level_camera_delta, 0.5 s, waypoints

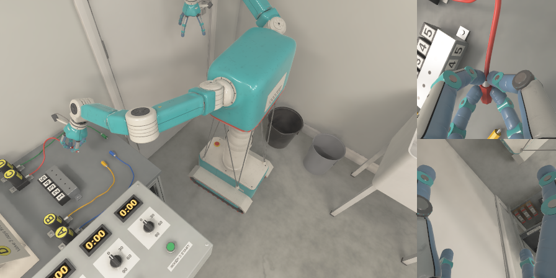R -55 708 1171, 0 100 0, -56 0 -83, 126, tips 0 -73 123, 72 0 123, 0 72 123, -72 0 123. L -529 889 576, -46 85 -24, -53 -5 85, 12, tips 0 10 122, 11 0 122, 0 -15 123, -15 0 123. Base. Camera 982, 3 82 58, 100 -4 0

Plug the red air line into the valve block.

R500500500 L476483469496459555488t500480487i472500479m500530479r530500479 B500500500
